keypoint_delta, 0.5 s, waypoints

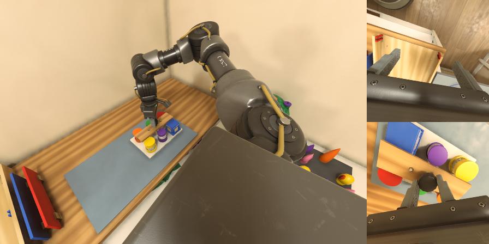R -150 528 484, 0 100 0, -2 0 -100, 36. L -508 377 -300, 0 100 0, -58 0 -81, 110. Base. Head -54 48. Camera 1458, 0 74 67, 100 0 0

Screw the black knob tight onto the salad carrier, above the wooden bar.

R500499500542500495457500505 L500501499
